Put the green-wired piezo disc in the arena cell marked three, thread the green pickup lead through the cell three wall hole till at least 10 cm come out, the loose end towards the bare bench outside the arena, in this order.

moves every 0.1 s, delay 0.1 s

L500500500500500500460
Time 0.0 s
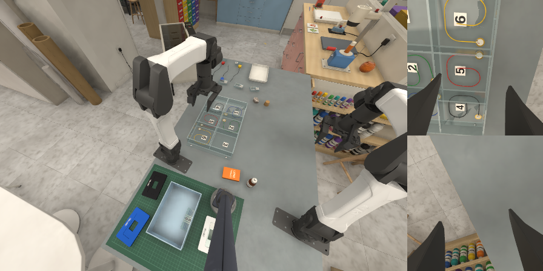C557 R632633317498600499413499548075 L496619361501600499413501549075

L508504502500512499460
L521510506500531497460
L530515508499545498476
L532516509497549499500
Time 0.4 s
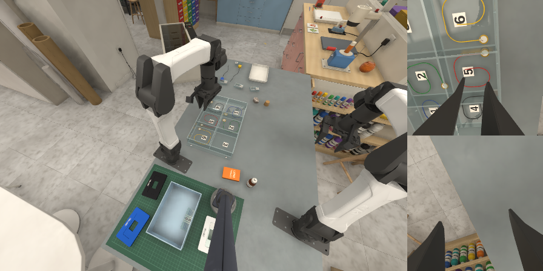C557 R632633317498600499412499548075 L502622362502600498434503575018

L530515509497549501500
L528515510497549502500
L527516509497549502500
L528518509497549502500
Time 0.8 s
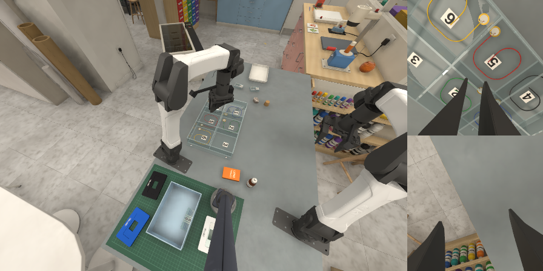C557 R632633317498600499413499548075 L512628365496600493495507600018

L528518508497549503500
L530518508497550503500
L531517509497549503500
L530517509497549503500
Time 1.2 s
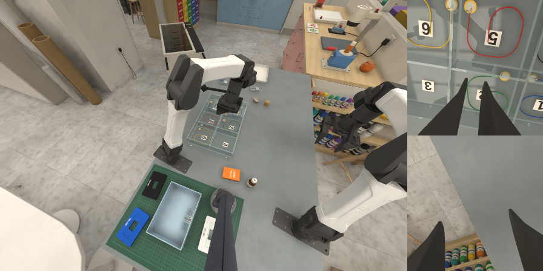C557 R632633317498600499413499548075 L522634367487599493557513581018

L529517509496549504500
L527518508495549505500
L520526505495539506500
L508537501495524508500
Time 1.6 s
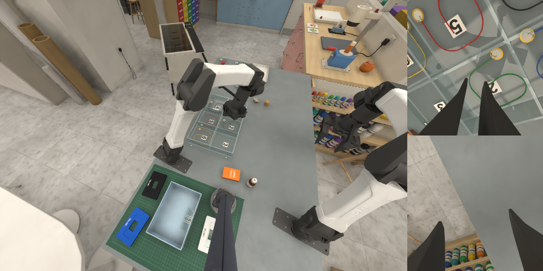C557 R632633317498600499413499548075 L531641370478598497592522532018

L499539499496511507500
L495532499
L497520499
hold
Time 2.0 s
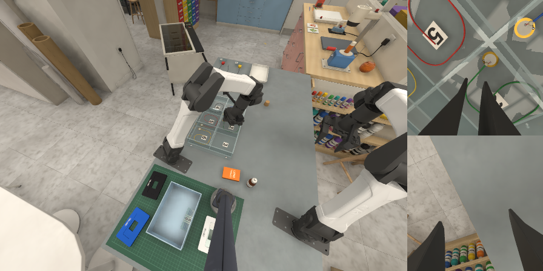C557 R632633317498600499413499548075 L530652369473596496594527523018

L498507501500501502500
L498506501
hold
L499507502501500501500
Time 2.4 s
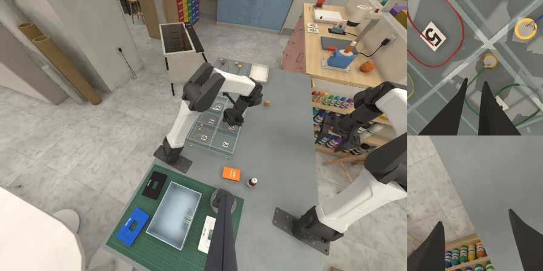C557 R632633317498600499413499548075 L530652369473596496593527523018

L498509504504499499500
L497515503
L496519502502499501500
L499514502
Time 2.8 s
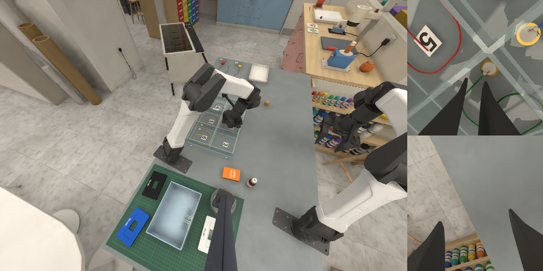C557 R632633317498600499413499548075 L529657370473596498593526525018

L499511502500500502500
L499510501500500502500
hold
L499511503501500501497
hold
L498510501500500502497
hold
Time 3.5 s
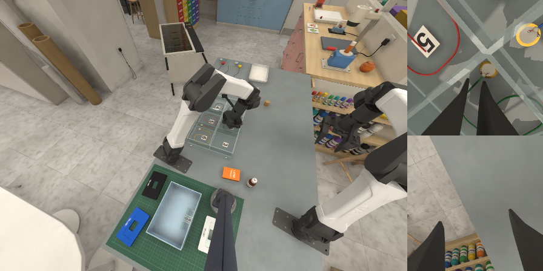C557 R632633317498600499413499548075 L530657370474597498593526525012

L498510501500500502497
hold
L497509501500499502497
hold
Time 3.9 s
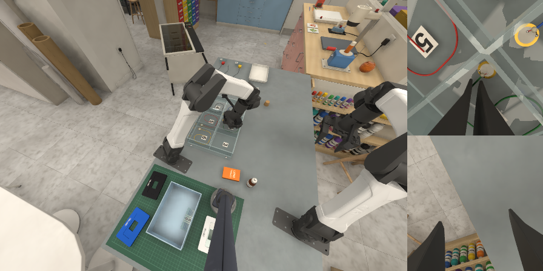C557 R632633317498600499413499548075 L530657370474597498594525525001

L497509501500500503497
hold
L497509501
hold
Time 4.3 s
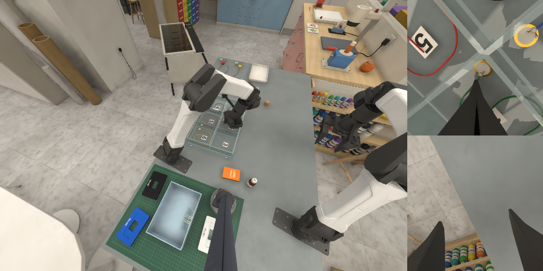C557 R632633317498600499413499548075 L530657370474597499593526525000

hold
L504488503501500500500
L509469504501500498500
L507462505502500492500
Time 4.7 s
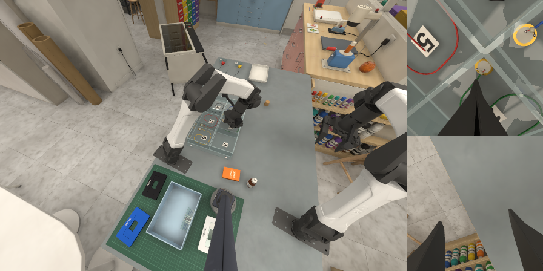C557 R632633317498600499413499548075 L531653371474597499594525525000

L501464503503500487500
L499462501504500481500
L499462501504500479500
L499474500503500485500
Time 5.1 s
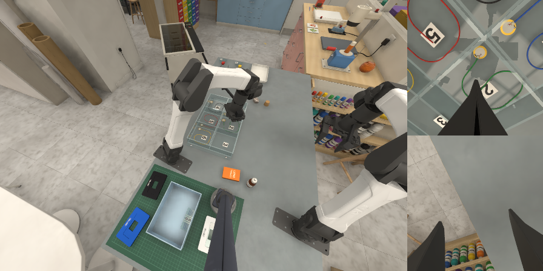C557 R632633317498600499413499548075 L532639372495600503597504525000

L499489499
hold
hold
L497519491498508506514
L494537484497514512500
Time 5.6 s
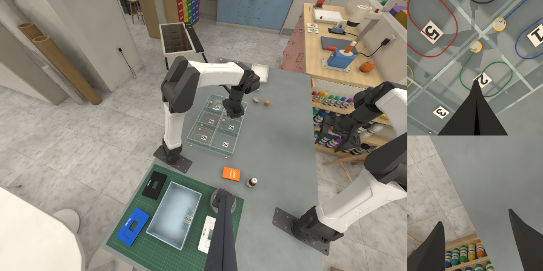C557 R632633317498600499413499548075 L532637371499600505597500525000

L493546487498512511500
L497542493499506506500
L498532498
L499522500
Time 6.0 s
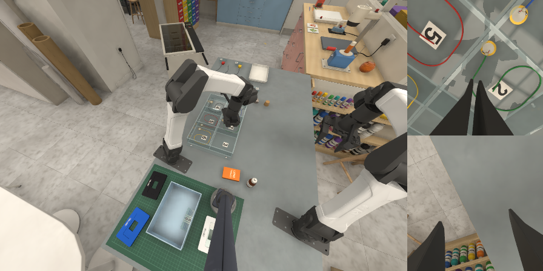C557 R633633317498600499413499548075 L530651367489599503599511513014

L499514500
hold
hold
hold
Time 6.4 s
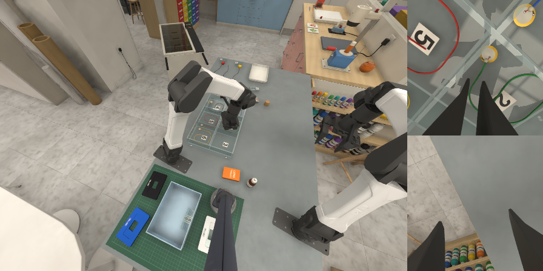C557 R632633317498600499413499548075 L530654367489599503599510513014

L499508499501500501500
L499511499501499500500
L499515498
L499516498500500501500
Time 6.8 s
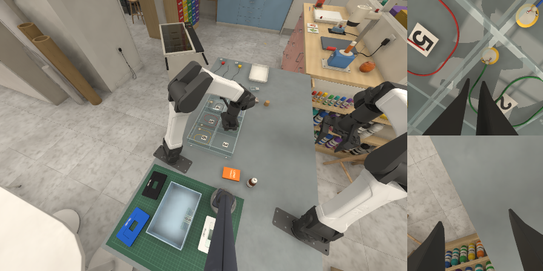C557 R632633317498600499413499548075 L530657367490599503599510514014

L498513499
L498511499
hold
hold
L498511499500500502497
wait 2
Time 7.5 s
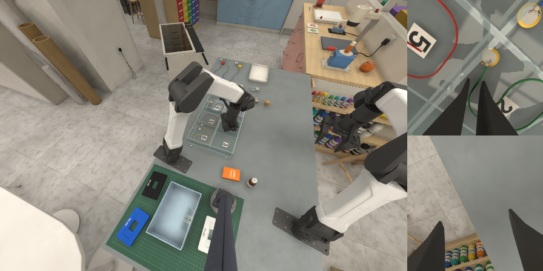C557 R632633317498600499413499548075 L530657367490599504599510514011

L497511499499500502497
hold
L497510497499500502497
hold
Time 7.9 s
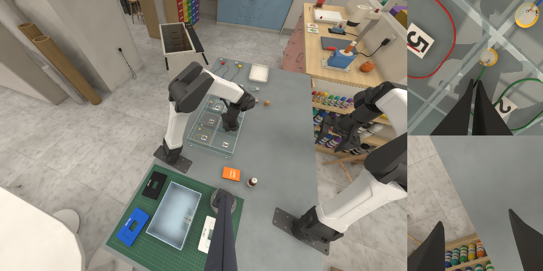C557 R632633317498600499413499548075 L530657367490599504599509514000

hold
hold
L496510498
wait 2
L500490498500500500500
L503471498501500498500
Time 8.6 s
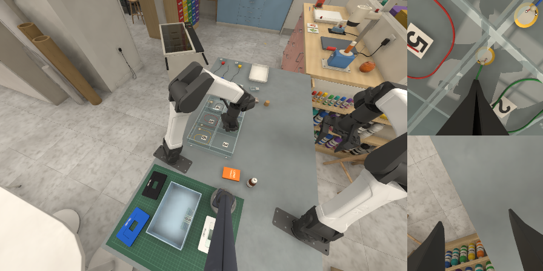C557 R632633317498600499413499548075 L530657367490599504599510514000

L507456497501499495500
L510449495501500492500
L508448495501500490500
L504453496501500491500
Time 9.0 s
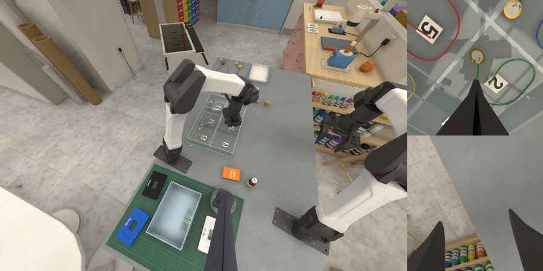C557 R632633317498600499413499548075 L532642366496600504599504514000

L502467496500500494500
hold
L500493497500500498500
hold
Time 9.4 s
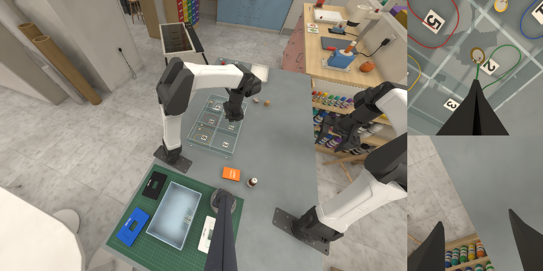C557 R632633317498600499412499548075 L532635365500600505599499514000

hold
hold
hold
hold
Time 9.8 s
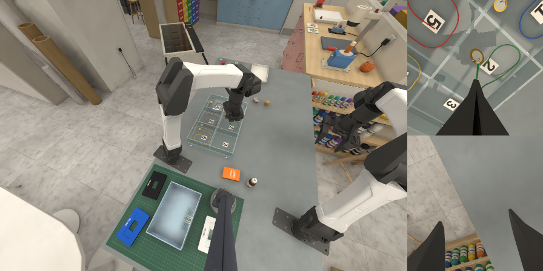C557 R632633317498600499413499548075 L532634365500600505599499514000

hold
hold
hold
hold
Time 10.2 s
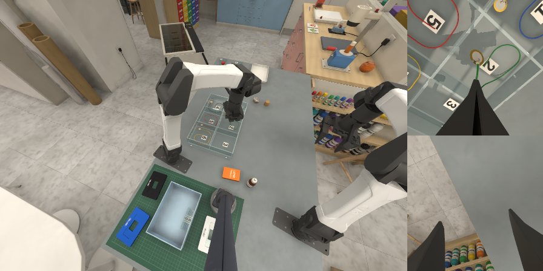C557 R632633317498600499413499548075 L532634365500600505599499514000

hold
hold
hold
hold
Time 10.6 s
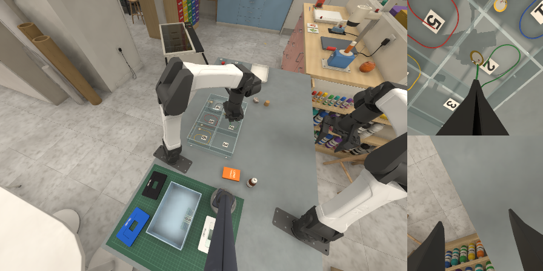C557 R632633317498600499413499548075 L532634365500600505599499514000

hold
hold
hold
hold
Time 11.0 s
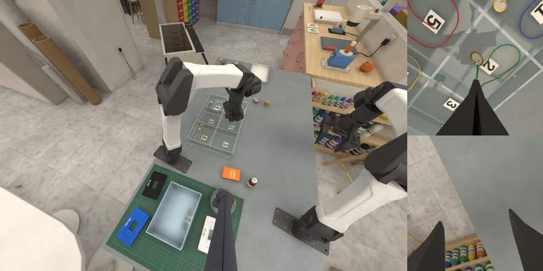C557 R632633317498600499413499548075 L532634365500600505599499514000

hold
hold
hold
hold
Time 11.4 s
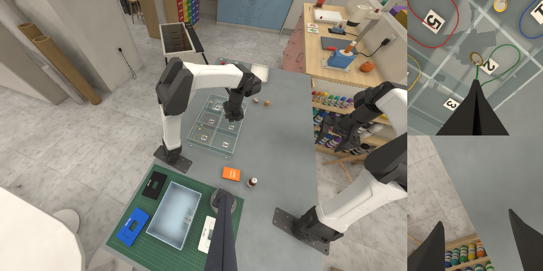C557 R632633317498600499413499548075 L532634365500600505599499514000

hold
L497500492500481500500
L494503486501463500500
L493503481501453500500
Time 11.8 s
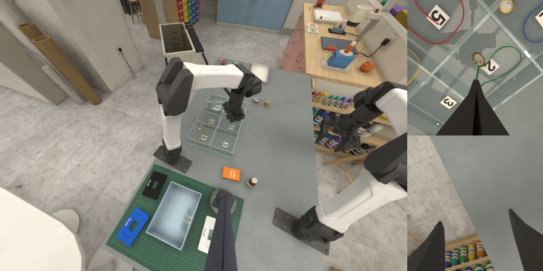C557 R632633317498600499413499548075 L531635363500600505593498537000

L493502481501452500500
L494501481501452500500
L494500481501453499500
L491499480501452499500
